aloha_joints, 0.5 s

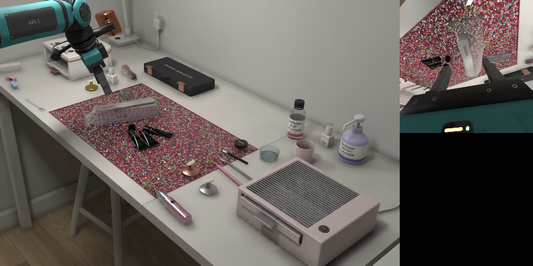R joints -29 30 69 -14 69 49, 906 414 123, 30 -9 -95, 28 96 0, 72. Camera 257 -743 722, 57 65 -50, 76 -65 2
[-0.509, 0.527, 1.198, -0.246, 1.198, 0.861, 0.66]

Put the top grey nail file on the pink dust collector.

[-0.513, 0.536, 1.186, -0.245, 1.199, 0.863, 0.66]
